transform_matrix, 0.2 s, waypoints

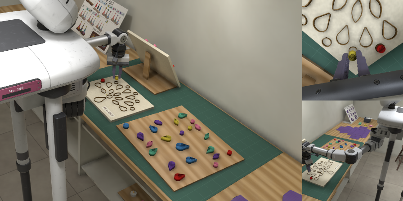R 724 363 862, 0 -1 -100, -84 54 0, 18. Base. Camera -296 -977 1843, 58 60 -55, 77 -63 11
matrix: -0.545 -0.838 -0.004 0.724 -0.838 0.545 -0.007 0.363 0.008 0.000 -1.000 0.862; gripper: 0.018
base: 0.000 0.000 0.000

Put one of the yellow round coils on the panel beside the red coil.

matrix: -0.545 -0.839 -0.003 0.725 -0.839 0.545 -0.004 0.365 0.005 0.000 -1.000 0.852; gripper: 0.014
